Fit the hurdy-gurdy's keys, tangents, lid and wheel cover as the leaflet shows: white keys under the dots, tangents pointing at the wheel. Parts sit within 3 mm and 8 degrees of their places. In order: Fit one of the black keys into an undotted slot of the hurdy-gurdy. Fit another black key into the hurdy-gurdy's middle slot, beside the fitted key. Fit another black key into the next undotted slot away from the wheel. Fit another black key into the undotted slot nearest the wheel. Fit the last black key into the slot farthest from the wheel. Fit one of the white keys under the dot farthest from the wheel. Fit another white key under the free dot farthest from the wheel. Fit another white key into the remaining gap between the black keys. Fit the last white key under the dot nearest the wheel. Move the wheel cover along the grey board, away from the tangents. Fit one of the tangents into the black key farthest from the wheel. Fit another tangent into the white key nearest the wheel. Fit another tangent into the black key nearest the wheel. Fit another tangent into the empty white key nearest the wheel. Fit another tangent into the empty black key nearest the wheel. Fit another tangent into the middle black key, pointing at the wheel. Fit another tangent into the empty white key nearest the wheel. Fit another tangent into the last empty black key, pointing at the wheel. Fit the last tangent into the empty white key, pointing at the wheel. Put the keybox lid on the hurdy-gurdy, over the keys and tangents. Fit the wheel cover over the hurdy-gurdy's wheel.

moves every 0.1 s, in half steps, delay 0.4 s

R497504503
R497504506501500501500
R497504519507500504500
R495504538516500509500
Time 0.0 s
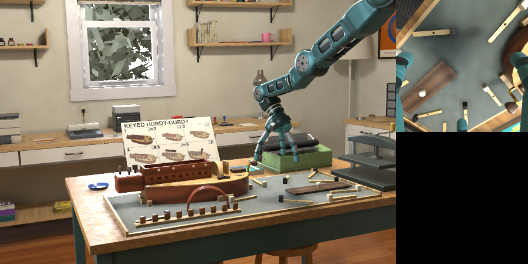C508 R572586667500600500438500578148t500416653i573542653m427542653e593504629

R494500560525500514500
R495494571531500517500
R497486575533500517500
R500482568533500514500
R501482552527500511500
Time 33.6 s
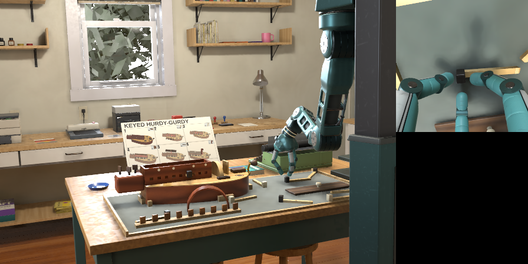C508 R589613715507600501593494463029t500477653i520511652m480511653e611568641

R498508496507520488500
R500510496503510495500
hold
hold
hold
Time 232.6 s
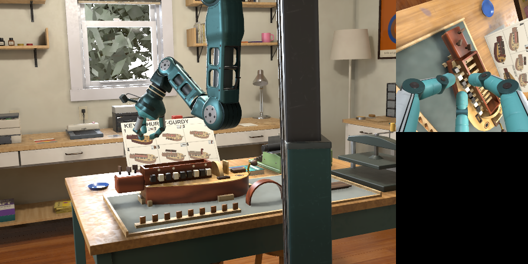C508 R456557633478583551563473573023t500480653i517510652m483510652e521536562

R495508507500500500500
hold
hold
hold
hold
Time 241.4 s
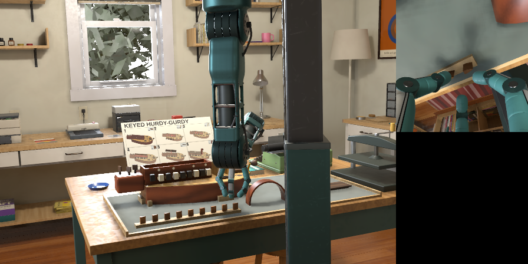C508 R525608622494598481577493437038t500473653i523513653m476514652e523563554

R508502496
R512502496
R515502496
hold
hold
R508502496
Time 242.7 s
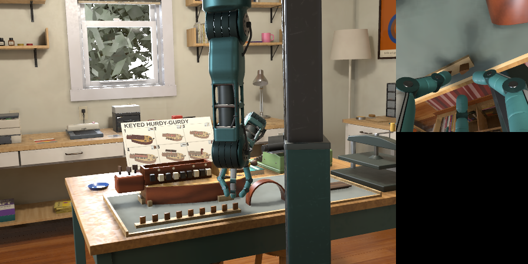C508 R527609622494598481577493437038t500473653i523513653m476514652e523563555

R506518495
R506512495
hold
hold
Rt500502500i498499500m502499500
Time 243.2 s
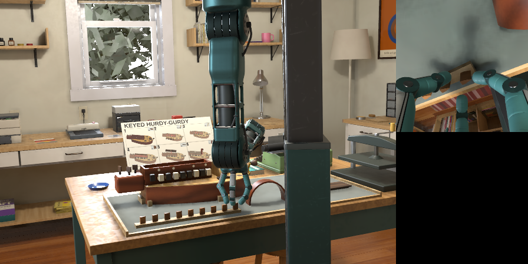C508 R526615622494598480577492437038t500473653i523513653m476514652e523563554

Rt500505500i496497500m504498500
Rt500505500
Rt500505500i495497500m504498500
Rt500505500i495497500m504498500
Rt500505500i495497500m504498500
Rt500505500i500500499m504498500
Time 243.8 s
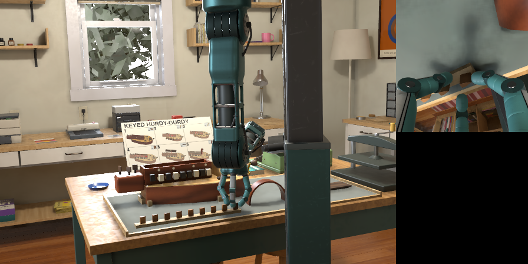C508 R526616622494598480577492437032t500476653i521512653m479512652e523563554

Rt500505500m504498500
Rt500505500m504498500
Rt500505500m504497500
Rt500505500m504497500
Rt500501500m505497500
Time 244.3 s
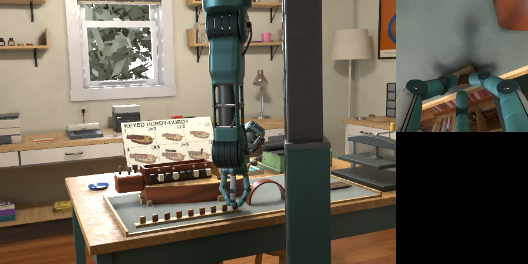C508 R526616622494598480577492437021t500483653i518510653m484509652e523563554

Rt500502498i498499499m502499498
Rt500505497i494496497m506497496
Rt500505498i495497498m504498497
Rt500504499i496498499
hold
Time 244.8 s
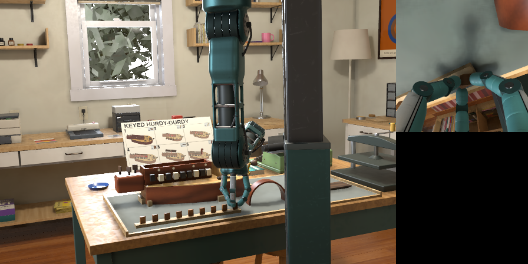C508 R526616622494598480577492437015t500488653i519511652m488507653e523563554

hold
R505498496
R505494496
hold
R506500495
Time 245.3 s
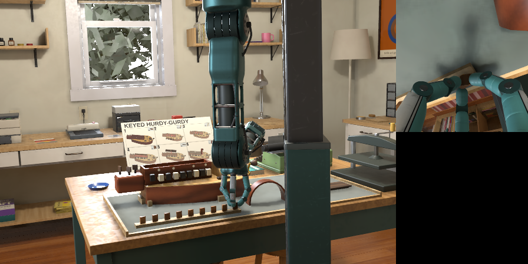C508 R526616622494598480577492437013t500489653i518511652m488507652e523563554

Rt500504498i496497498
hold
R508500496502500501500m505498498
R506490495506500499500
R506480495511500498500i495497498
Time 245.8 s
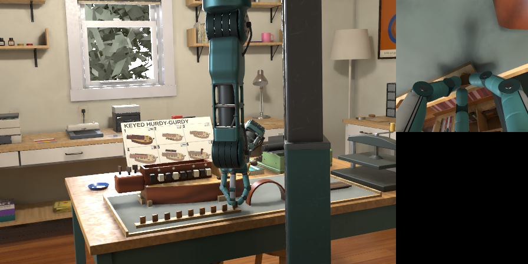C508 R526615622494598480577492437013t500489653i518511652m488507652e523563554

R506470495516500499500m505497497
R507460493517500500500m506497497
R507442493514500500500m506497497
R503426495510500500500
R497422501507500500500
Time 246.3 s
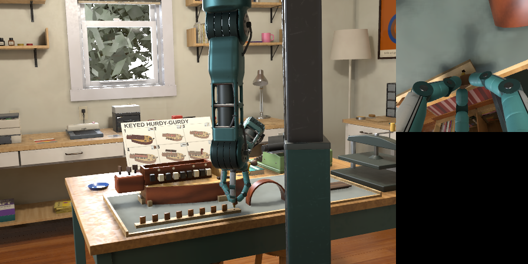C508 R526611622495599486577495437013t500490653i518510652m488507652e522563552

R489424505
R478434511502500504500
R464446521501500506500
R448462530498500506500
R433474537498500506500
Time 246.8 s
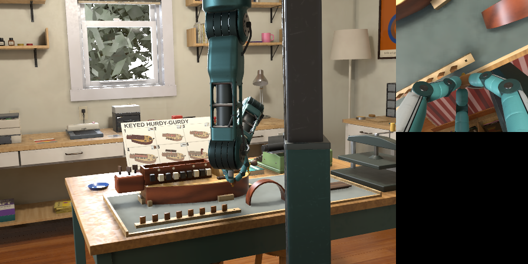C508 R525595623496600497577501437013t500490653i518510652m488507652e520562549

R422488543495498507500
R417498547494498505500
R414502547491500506500
R413504549489502505500
R412504551488500506500
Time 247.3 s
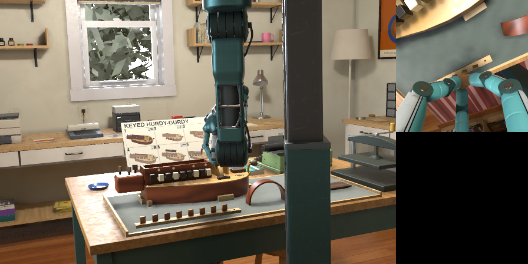C508 R509581631492600497577504437013t500490653i518510652m488507652e525563560

R412502551487500508500
R413502549489500509500
R413500549493502510500
R413496549498502511500
R413492552499502512500
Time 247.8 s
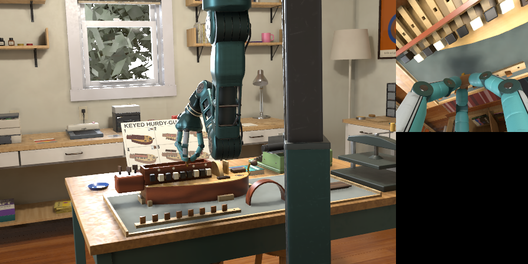C508 R487581644489599488578501437013t500490653i518510652m488507652e521561578

R422494546502500508500
R437496539503500507500
R460504526505500506500
R483512515
R494516508506502502500
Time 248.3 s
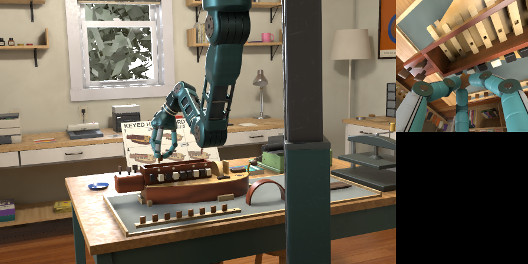C508 R460580659480596480577502436013t500490653i518510652m488507652e511554595

R498512506504502501500
R500498507504500501500
hold
hold
R498474506511500505500
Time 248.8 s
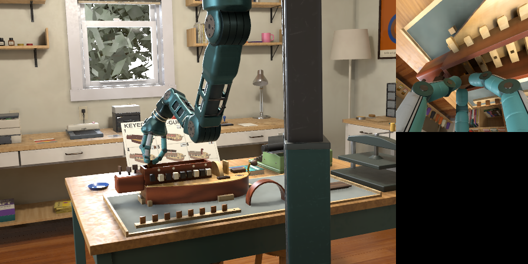C508 R452587663480595477577501436013t500490653i518510652m488507652e506550600

hold
hold
hold
hold
R496472509
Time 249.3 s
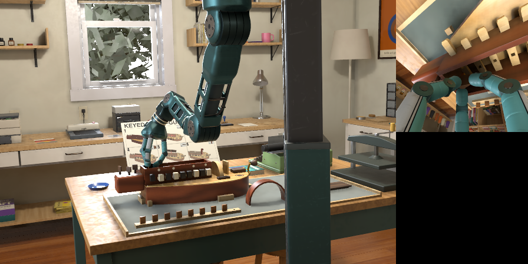C508 R452589663481595476577499436013t500490653i518510652m488507652e506550600

R493468510
R493468510
Rt500504498m506498498
hold
hold
R498482506516504509500
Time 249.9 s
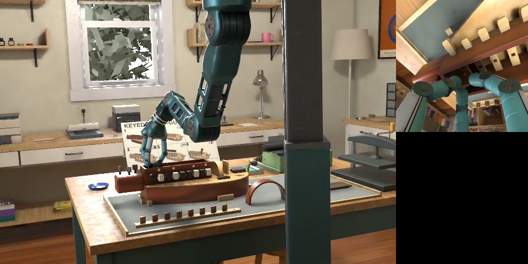C508 R452589663481595476577499436013t500490653i518510652m488507652e506550600

R501490503521506512500i495498498m506498497
R502494501519506511500
R500494500516504509500
hold
R498484503
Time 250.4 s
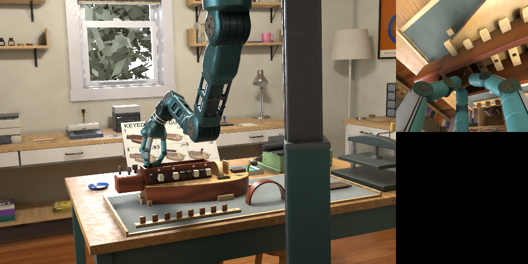C508 R451589664480595478576501435013t500490652i518510652m488507653e506550599

hold
hold
R499480504i495498498m506498497
Ri495498498m506498497
Ri495498498m506498497
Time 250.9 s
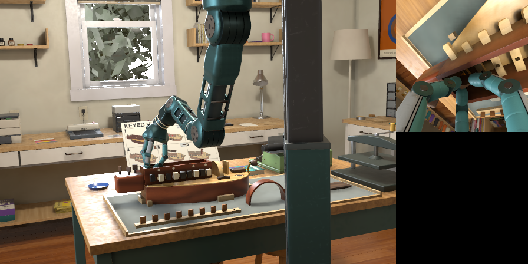C508 R452592663476596485574508433013t500490652i518510652m488507653e508553594

R498482503i495498498m506498497
Ri495498498m506498497
R499484502i495498498m506498497
R501484503i495498498m506498497
R499484504i495498498m506498497
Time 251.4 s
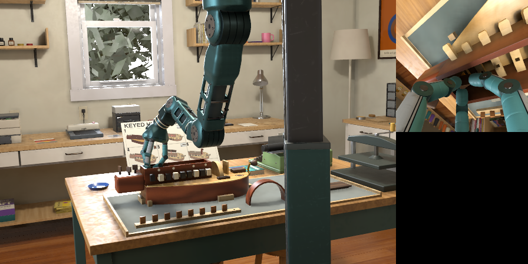C508 R452592663476596485574508433013t500490652i518510652m488507652e508553595

Ri494498498m506498497
Ri494498498m506498497
Ri495498498m506498497
Ri495498498m506498498
Ri495498498m506498498
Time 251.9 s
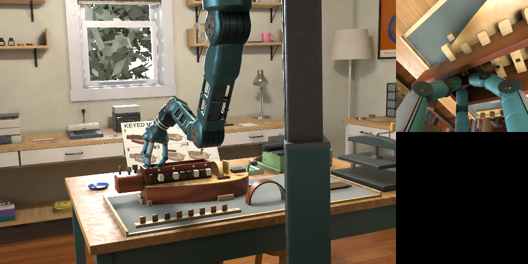C508 R452593663476596485574508433013t500490652i518510652m488507652e509554594

Ri495498498m507498497
Ri495499498m507498497
R499482502i494499498m507498497
Ri494499498m507498497
Ri494499498m506498497
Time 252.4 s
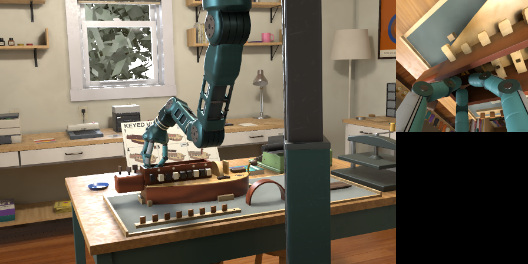C508 R452593663476596485574508433013t500490652i518510652m488507652e509554594

Ri494499497m506498497
Ri494499497m506498497
Ri494499498m506498497
R499482504506502502500i495499498m507498497
Ri495499498m507498497
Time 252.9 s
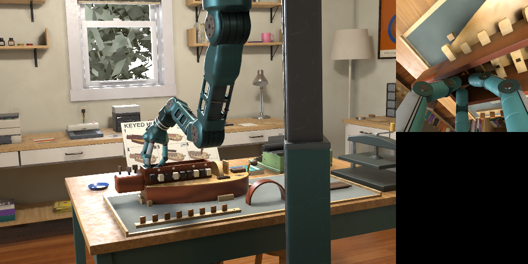C508 R452593663476596485574508433013t500490652i518510652m488507652e509554594

R498484503508500503500i494499498m507498497
Ri495499498m507498497
Ri495499498m506498497
R498482503i495499498m506498497
Ri495499498m506498497
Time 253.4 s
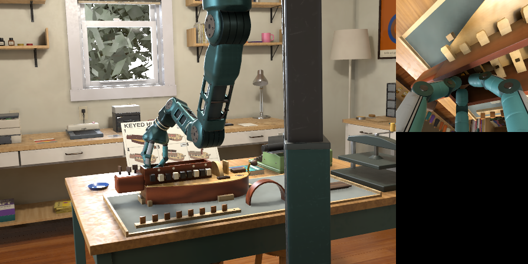C508 R452593663476596485574507433012t500490652i517510651m488507652e509554594

Ri495499498m506498497
Ri495499498m507498497
Ri495499498m507498497
Rt500502499i496500499m505498498
Rt500501500i499500500m502499500
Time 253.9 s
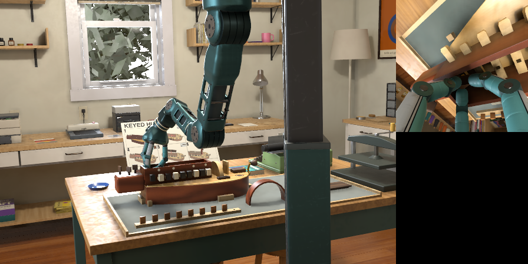C508 R452594663476596485574508433012t500490652i517510651m488507652e509554594

Rt500499500i501500500m499500500
Rt500499500i501501500m499501500
Rt500498499i502501499m498501499
Rt500498500i502501500m498501500
Rt500497500i503501500m497502500
Ri501500500
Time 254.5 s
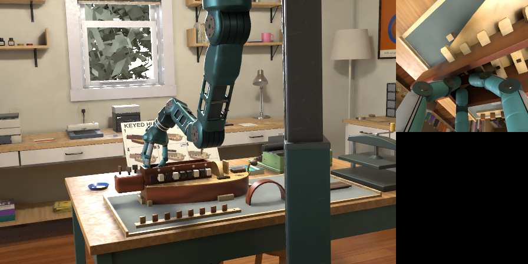C508 R452594663476596485574508433015t500489653i518510652m487507653e509554594

Rt500497500i499499500m497502500
Ri497498500m496502501
Rt500497501i496498500
Ri496498500m496503501
R499480504t500496502i497498500
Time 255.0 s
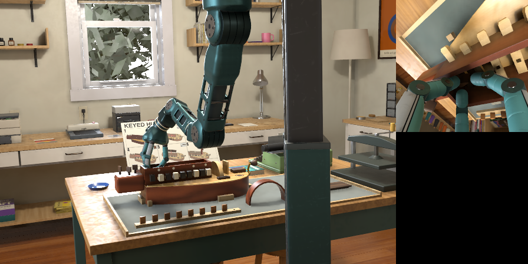C508 R452594663476596485574508433018t500487652i520512651m486508651e509554594

Rm495503502
R498478503
Rt500496501
Rm495503502
Rt500497501
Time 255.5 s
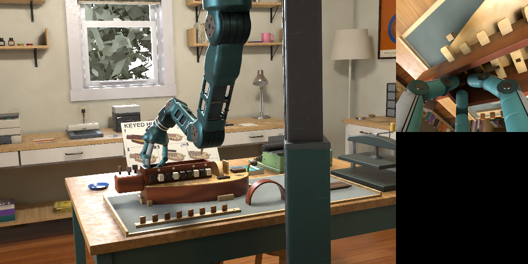C508 R452593663476596485574508433016t500486652i516509651m485508651e509554594

hold
R498480506
R501472506
R504462505m496502502
R502454504t500500501
R499456504t500498499m502499499
R499466504i501501501m503498499
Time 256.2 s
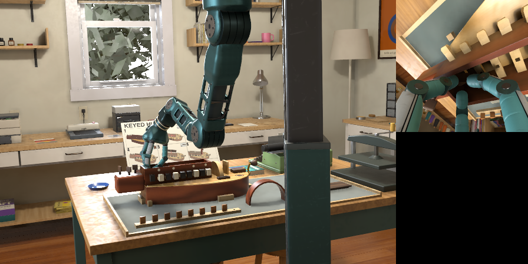C508 R452593663476596485574508433017t500485652i515509651m484509652e509554594

hold
hold
hold
R500470500514500507500t500501500
R501458498520500514500
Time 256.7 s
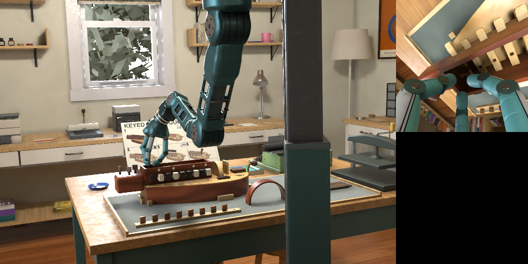C508 R453588663476596485574508433022t500481652i516509652m482510653e508553595

R504446498516500511500
R506440499511500505500
R509436501
R518438503
R532448507
R543460508
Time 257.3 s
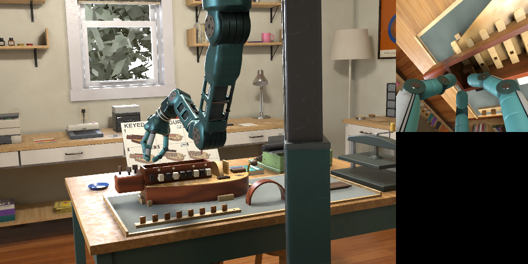C508 R453584663471595491573516434021t500481652i516509652m483510653e510555592

R556474507504500501500
R564486510
R565498511509500501500
R565508508514500505500
R569520502520500506500
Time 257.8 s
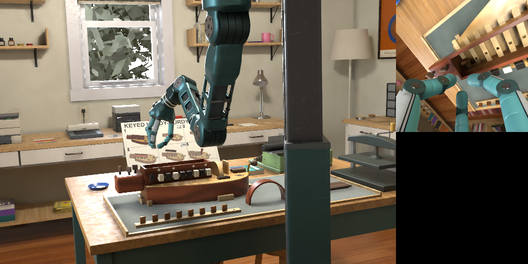C508 R459571665471595493573518434021t500482652i516509652m483510653e511553596

R576526496527502507500
R577530487535502509500
R574536481540500508500
R569538474543500508500
R559536470544502506500
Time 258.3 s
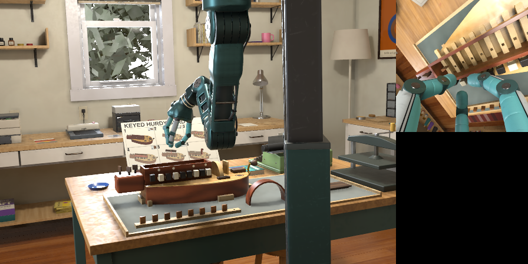C508 R476572667469595502573525436021t500482652i516509652m483510653e519556592

R545530473537498503500
R533524477529492496500
R528522480532480486500
R528522480536466476500
R528522478538456466500
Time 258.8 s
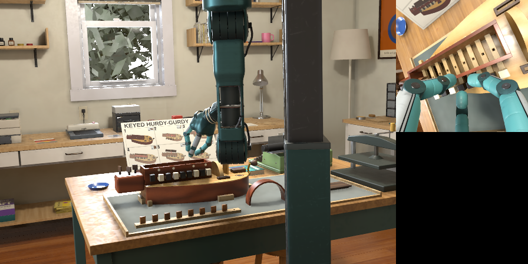C508 R493580664462585536569552450021t500482652i516509652m483510653e525563565

R529522476541452458500
R528520478541452455500
R526518479537452453500
R524518480532450449500
R524518480530450446500
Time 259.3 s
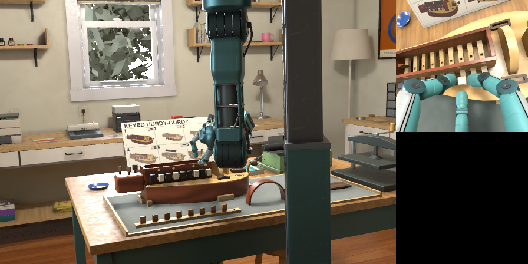C508 R500585659464577553585551485021t500482652i516509652m483510653e524563555

R522516481527452443500
R522516481523452443500
R522514481520450443500
R521514483518450442500
R521516483518452442500
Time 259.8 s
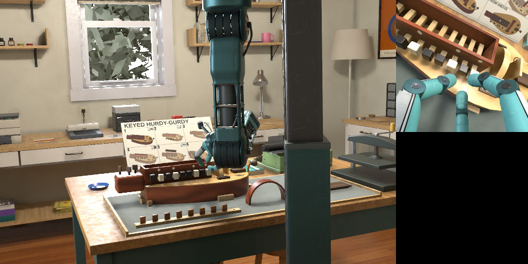C508 R505589655471571564592504538021t500482652i516509652m483510653e523563555

R521516483515452443500
R520516482514452441500
R520514482514450441500
R520516482512450440500
R519516484512452440500
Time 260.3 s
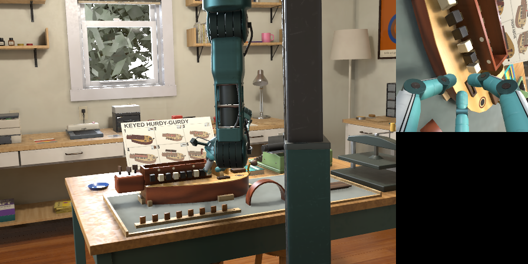C508 R510593651479572566554452569021t500482652i516509652m483510653e524563555

R519516484509452441500
R520516482506450441500
R518514481502450441500
R518516481496452442500
R517514483493450444500
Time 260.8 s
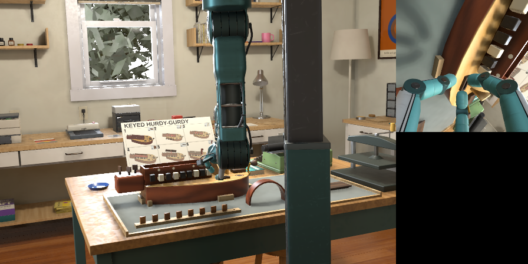C508 R514596647488572568486431571021t500482652i516509652m483510653e525562550

R517514483487448445500
R515514481483446447500
R514514480482446449500
R514514480482444451500
R512514479480442455500
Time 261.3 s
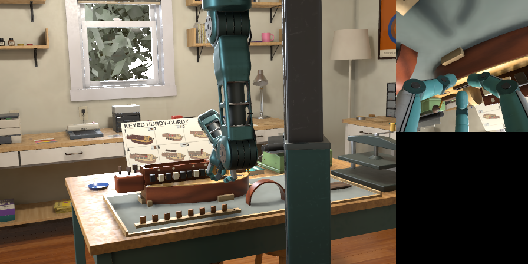C508 R518599643496577564424456548021t500482652i516509652m483510653e528562546

R511514476478438458500
R510514475477438460500
R508512474475436463500
R505512472474436467500
R502510470474434470500
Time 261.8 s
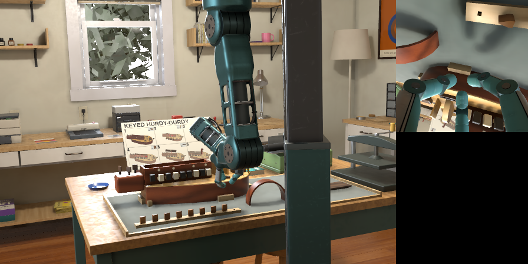C508 R521602639505587549400504503021t500482652i516509652m483510653e531561544

R499508470472434473500
R494508469469432478500
R492506470466432482500
R491506467466434486500
R489504466466438489500
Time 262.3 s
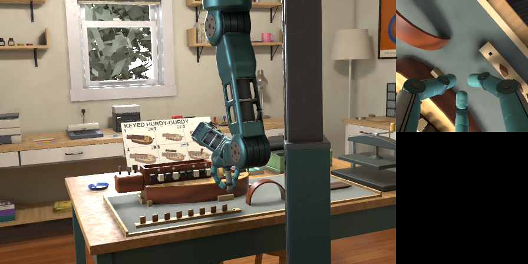C508 R522604632510594532423528443021t500482652i516509652m483510653e535559537

R490506469470450494500
R493510475473466496500
R496516481477482499500
R497520483478494500500
R501516488486500500500
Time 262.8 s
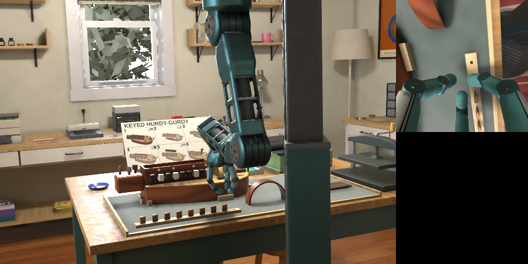C508 R519605624514599509476512404021t500482652i516509652m483510653e534558533

hold
hold
hold
R502504497
R502508497
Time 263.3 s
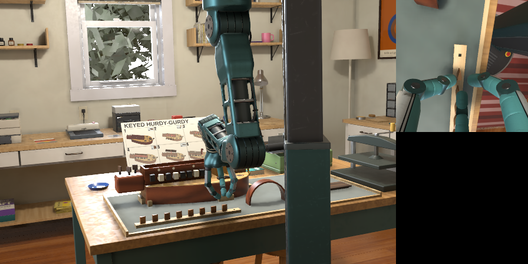C508 R517608619515598491492492401021t500482652i516509652m483510653e532560538

R502520497
R503532495
R503536495
R503532495
R502526497502500501500
